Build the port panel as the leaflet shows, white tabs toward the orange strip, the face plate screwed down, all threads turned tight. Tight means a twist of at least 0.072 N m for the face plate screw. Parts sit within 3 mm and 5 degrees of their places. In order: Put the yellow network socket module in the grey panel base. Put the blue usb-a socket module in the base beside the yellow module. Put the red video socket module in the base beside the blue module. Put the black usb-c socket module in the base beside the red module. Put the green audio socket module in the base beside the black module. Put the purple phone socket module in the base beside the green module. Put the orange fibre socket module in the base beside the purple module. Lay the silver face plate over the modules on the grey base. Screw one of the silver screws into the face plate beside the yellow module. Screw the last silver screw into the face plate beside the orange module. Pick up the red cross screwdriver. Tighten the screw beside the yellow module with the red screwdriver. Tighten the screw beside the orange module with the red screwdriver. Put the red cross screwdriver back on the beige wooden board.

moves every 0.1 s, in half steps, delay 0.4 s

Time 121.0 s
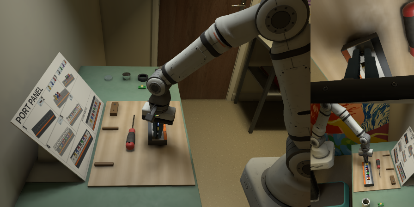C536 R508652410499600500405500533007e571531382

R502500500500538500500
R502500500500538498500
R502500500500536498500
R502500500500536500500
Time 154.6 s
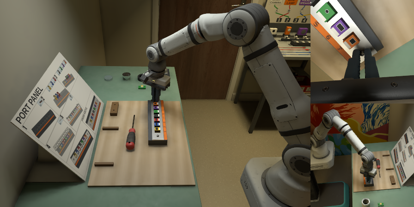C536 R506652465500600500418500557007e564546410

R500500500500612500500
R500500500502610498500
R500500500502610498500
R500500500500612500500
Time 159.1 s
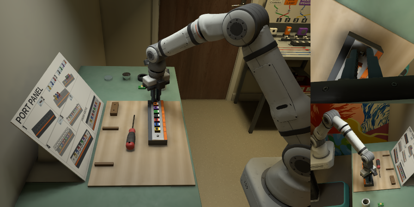C536 R506652465500600500576500565014e564546411

R500498500498390500500
R500500500500388502500
R500500500500394502500
R502500500500420500500
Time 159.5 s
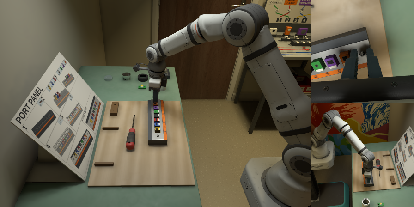C536 R506652465500600500504500600014e564547411

R500500500500446500500
R500500500500460500500
R500498500500464500500
R500498500500464500500
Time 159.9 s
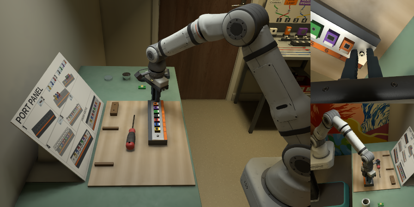C536 R506652465500600500431500573014e564546411

R500500500500458500500
R500500500500432500500
R500500500498406500500
R500500500498392502500
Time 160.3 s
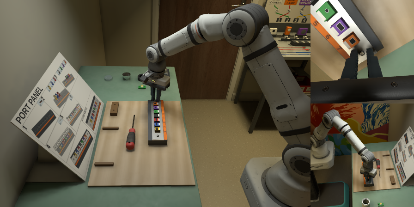C536 R506652465500600500411500545014e564547411

R500500500500398502500
R502498500500434500500
R500498498500474500500
R500500500
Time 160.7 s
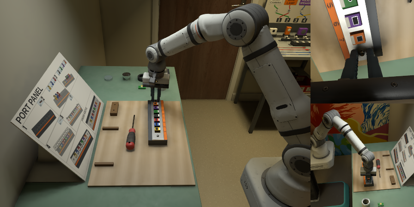C536 R506652465500600500400500498014e564547411

R500500500500500500486
hold
hold
hold
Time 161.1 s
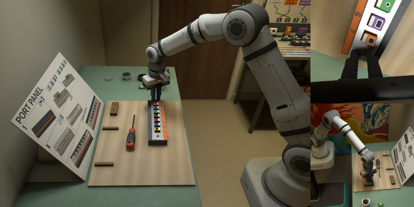C536 R506652465500600500413500451014e564546411

hold
hold
R500500500500508500500
R500500500500546500500
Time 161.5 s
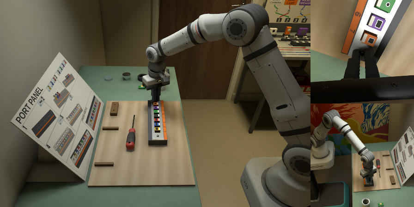C536 R506652465500600500413500451008e564547411

R500500500500586500500
R500500500500606500500
R500500500502610500500
R500500500502612498500
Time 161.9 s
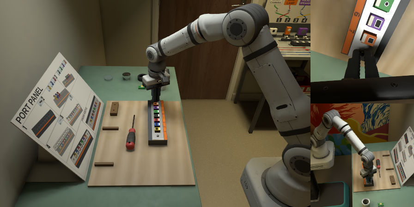C536 R506652465500600500410500456007e564547411

R500500500500608498500
R500500500500582500500
R500500500500554500500
R500500500500540500500
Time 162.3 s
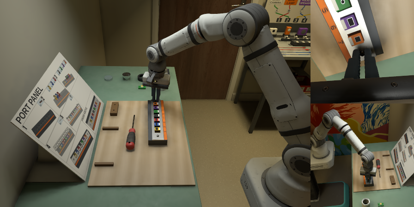C536 R506652465500600500405500530007e564546411

R500500500500536500500
R500500500500536500500
R500500500500536500500
R500500500500536500500
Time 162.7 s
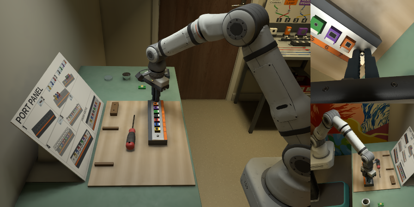C536 R506652465500600500434500575007e564546411

R500500500500536500500
R500500500500536500500
R500500500500536500500
R500500500500538500500
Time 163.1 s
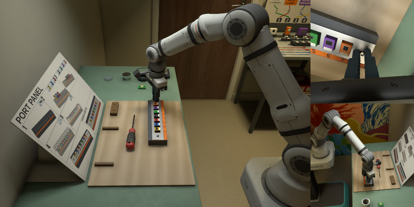C536 R506652465500600500456500590007e564546411

R500500500500542500500
R500500500500566500500
R500500500500594498500
R500500500502608498500
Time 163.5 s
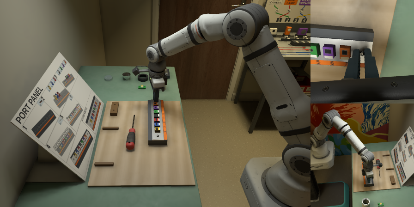C536 R506652465500600500482500598007e564546411

R500500500502610500500
R500500500502610500500
R500500500500612500500
R500500500500612500500
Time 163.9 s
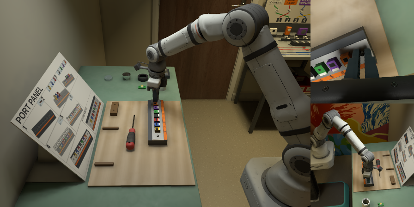C536 R506652465500600499536501593007e564547411

R500500500500612500500
R500500500500612500500
R500500500500610500500
R500500500500610498500
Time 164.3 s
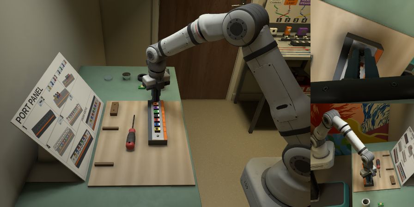C536 R506652465500600500592500538007e564546410

R500500500500612498500
R500500500502612500500
R500500500502612500500
R500500500500610500500
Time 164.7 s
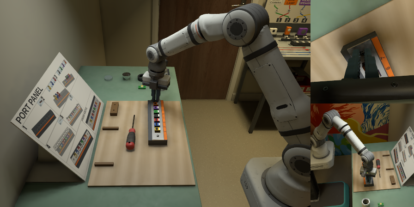C536 R506653465500600499591500460007e564546411

R500500500500610498500
R500500500500612498500
R500500500502604500500
R500500500502566500500
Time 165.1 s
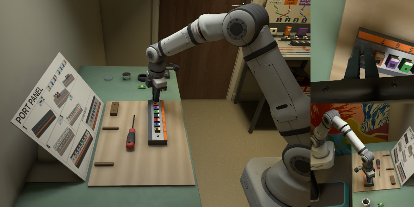C536 R506653465500600500533500406007e564546411

R500500500500526500500
hold
hold
R500500500500498500510
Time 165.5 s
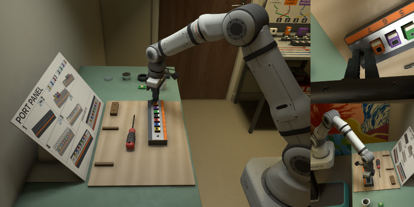C536 R506653465500600500459500409007e564547411

R500500500500500500507
R500500500500500500500
hold
R502500500500492500500
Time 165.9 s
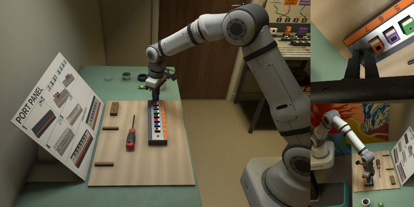C536 R506653465500600500455500411007e564547411

R502500500500454500500
R500498500500414500500
R500498500500394500500
R500500500498390500500
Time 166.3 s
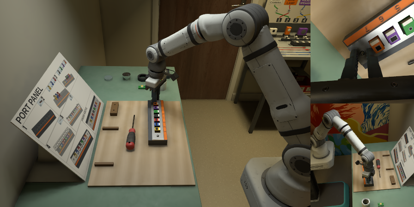C536 R506653465500600500456500410014e564547411

R500500500498388500500
R500500500500388502500
R500498500500388502500
R500500500498390500500
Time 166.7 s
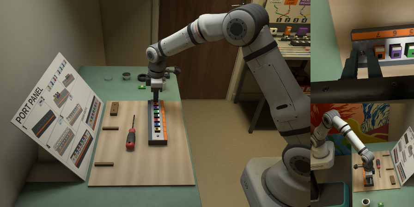C536 R506653465500600500515500401014e564546410

R500500500498390500500
R500500500500388500500
R500498500500388500500
R500500500500388500500
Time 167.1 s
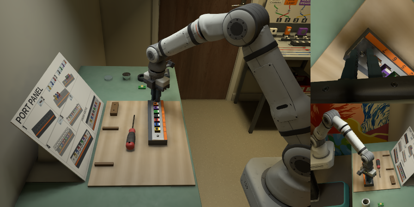C536 R506652465500600500582500443014e564546410

R500500500498390500500
R502500500498390500500
R500500500500388502500
R500500500500388502500
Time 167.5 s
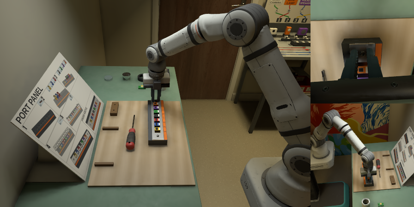C536 R506652465500600500598500521014e564547411

R500498500500388500500
R500500500500390500500
R500500500500390500500
R502500498500388500500
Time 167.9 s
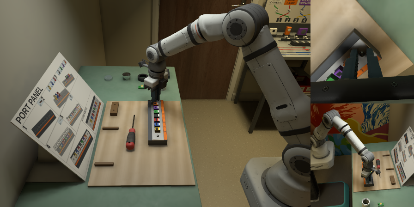C536 R506653465499600500552500585014e564547411

R500500500498388500500
R500500500498394500500
R500500500500420500500
R500498500500446500500
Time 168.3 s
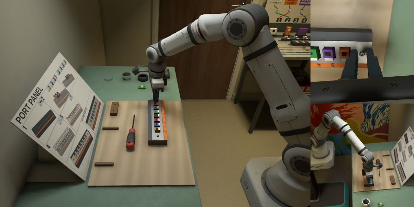C536 R506653465500600500474500597014e564546411

R500498500500460500500
R500500500500464500500
R500500500500464502500
R500500500500464502500
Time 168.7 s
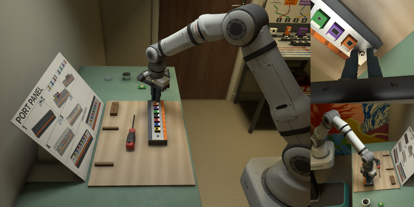C536 R506653465500600500420500560014e564547411

R500500500500464500500
R500500500500464500500
R500500500500462500500
R502500500500462500500
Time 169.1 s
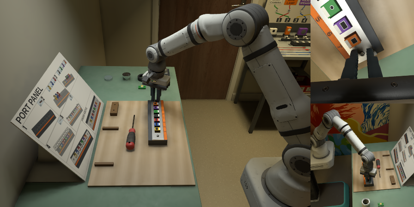C536 R506653465500600500407500536014e564547411

R500498500500464500500
R500498500500460500500
R500500500500434500500
R500500500500414500500
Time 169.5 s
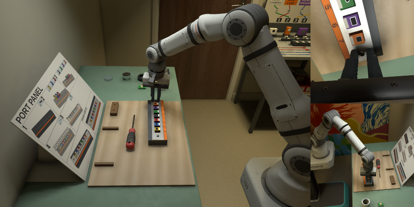C536 R506653465500600500400500509014e564547411

R500500500500436500500
hold
hold
R500500500498500500486
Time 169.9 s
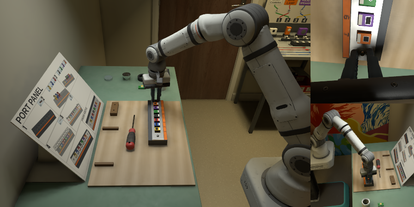C536 R506653465500600500405500469014e564547411

hold
hold
hold
R500500500502508500500
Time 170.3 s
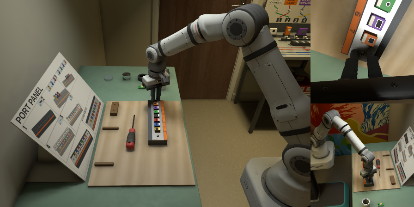C536 R506653465500600500413500451014e564547411

R500500500502546500500
R500500500500586500500
R500500500500606500500
R500500500500610500500
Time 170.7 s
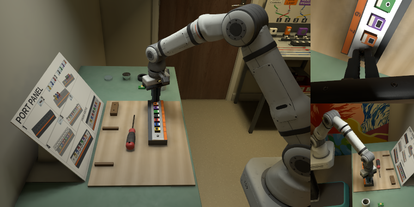C536 R506653465500600499413500451008e564547411

R500500500502612500500
R500500500500608500500
R500500500500582500500
R500500500500554500500
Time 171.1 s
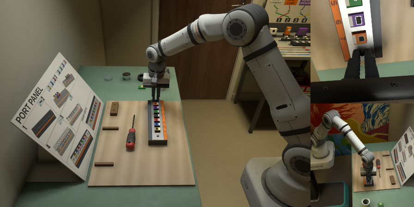C536 R506653465500600500401500510007e564547411

R500500500500538498500
R500500500500536500500
R500500500500536500500
R500500500500538500500
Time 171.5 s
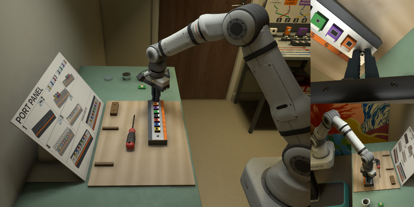C536 R506653465500600500429500570007e564546411

R500500500500536500500
R500500500500536500500
R500500500500536500500
R500500500500536500500
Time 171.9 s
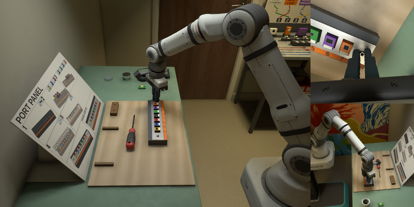C536 R506653465500600500450500587007e564547411

R500500500500536500500
R500500500500542498500
R500500500500568498500
R500500500500594500500
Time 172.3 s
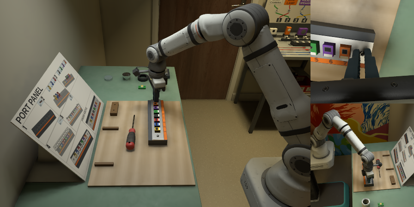C536 R506653465500600500475500597007e564547411

R500500500502608500500
R500500500502610500500
R500500500500610500500
R500500500500612500500
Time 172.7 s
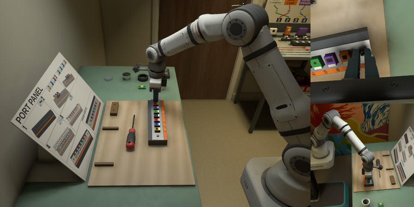C536 R506653465500600499517501599007e564547411

R500500500500612498500
R500500502500612498500
R500500502502610500500
R500500502502610500500
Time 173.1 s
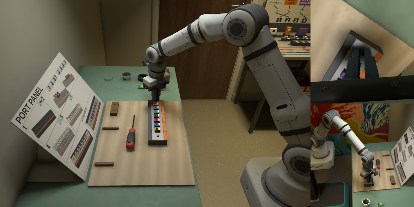C536 R506653465500600500583501556007e564546411

R500500502502612500500
R500500500500612500500
R500500500500612500500
R500500500500612498500
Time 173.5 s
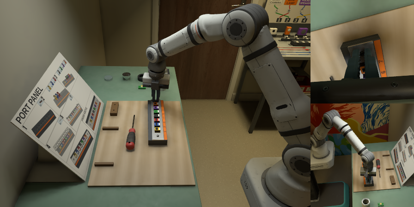C536 R506653465500600500598500479007e564547411

R502500500502610498500
R502500500502610500500
R502500500502612500500
R502500500500604498500
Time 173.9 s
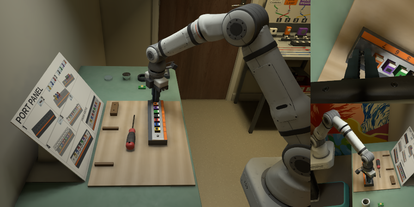C536 R506653465500600499551500414007e564547411

R502500500500566498500
R502500500500526500500
hold
hold
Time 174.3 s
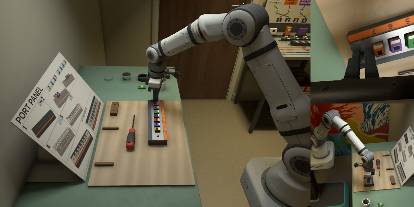C536 R506653465500600500473500404007e564546411

R500500500500498500510
R500500500500498500507
hold
hold
R500498500500492500500
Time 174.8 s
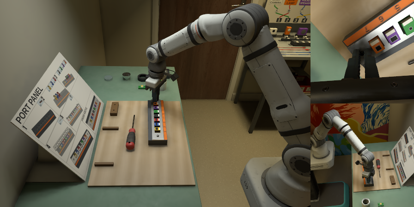C536 R506653465500600500455500411007e564547411

R500498500500456500500
R500500500500414500500
R500500500500392500500
R500500500498388500500
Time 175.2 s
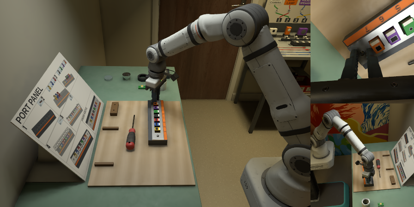C536 R506653465500600500455500411014e564547411

R500500500498390500500
R502500500500390500500
R502500500500388502500
R500498498498388502500
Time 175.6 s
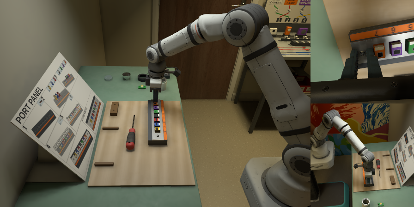C536 R506653465500600500505500400014e564547411

R500500500498390500500
R500500500500390500500
R500500500500388500500
R500498500500388500500
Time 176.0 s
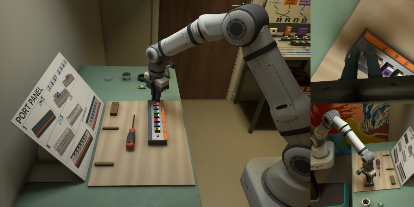C536 R506653465500600500576500435014e564547411

R500500500500388500500
R500500500498388500500
R500500500498390500500
R500500500500390502500
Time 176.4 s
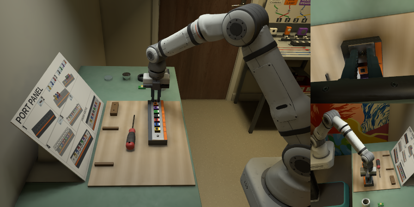C536 R506653465500600500599500511014e564547411

R500500500500388502500
R502498500500388500500
R500500500500388500500
R500500500500390500500
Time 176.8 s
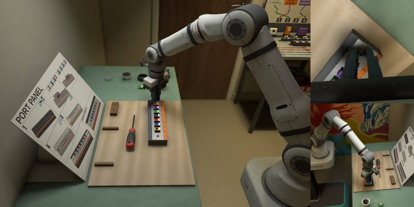C536 R506653465500600499561500579014e564547411

R500500500500390500500
R500498500500394500500
R500498500498418500500
R500500500500446500500
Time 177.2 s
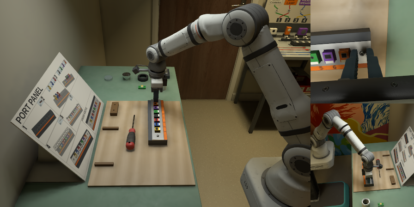C536 R506653465500600500484500599014e564547411

R500500500500460500500
R500500498500464500500
R500500500500464500500
R500500500500464500500
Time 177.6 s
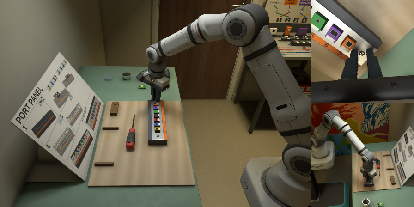C536 R506653465500600500422500563014e564547411

R500500500500464500500
R500498500500464500500
R500500500500462500500
R500500500500462502500
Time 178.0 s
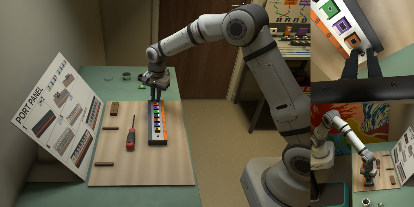C536 R506653465500600500408500539014e564547411

R502500500498464502500
R502498500498460500500
R500500500500434500500
R498500500500414500500
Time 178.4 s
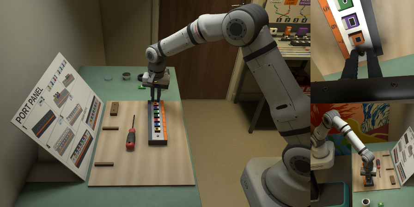C536 R506653465500600500401500512014e564547411

R500500500500438500500
R500500500500474500500
hold
R500498500500500500486
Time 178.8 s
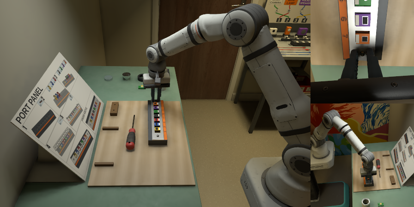C536 R506653465500600500403500477014e564547411

hold
hold
hold
R500500500500508500500
